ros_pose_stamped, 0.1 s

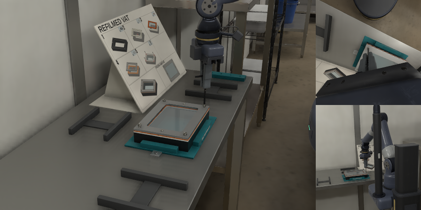R 471 113 982, 0 0 -100, -65 76 0, 4. Base. Camera 220 1150 1382, 33 -85 -40, -94 -35 -1
pose: {position: {x: 0.4707, y: 0.1131, z: 0.9823}, orientation: {x: -0.349, y: 0.937, z: 0.000, w: 0.002}}
gripper: {position: 0.0044}
base: {forward: 0.0000, left: 0.0000, turn_left: 0.000}

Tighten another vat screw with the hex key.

pose: {position: {x: 0.4704, y: 0.1130, z: 0.9811}, orientation: {x: -0.223, y: 0.975, z: -0.001, w: 0.002}}
gripper: {position: 0.0000}
base: {forward: 0.0000, left: -0.0002, turn_left: 0.000}
